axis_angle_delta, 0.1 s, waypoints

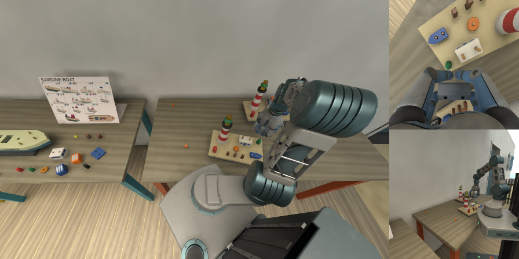R 140 -424 144, 1 -6 -100, 84 -54 4, 63, tips 0 -16 157, 16 0 158, 0 66 158, -66 0 158. Base. Head -35 54. Camera -1 121 755, 48 -34 -81, -58 -82 0

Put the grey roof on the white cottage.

position: 0.1 2.9 1.2; rotation: 0.07 0.02 1.00 8.7; gripper: 4.9; thumb: 0.0 0.0 0.1; index: 0.1 0.0 0.0; middle: 0.0 -1.3 0.0; ring: 1.3 0.0 0.0
base: 0.0 0.0 0.0
head: 0.2 0.0
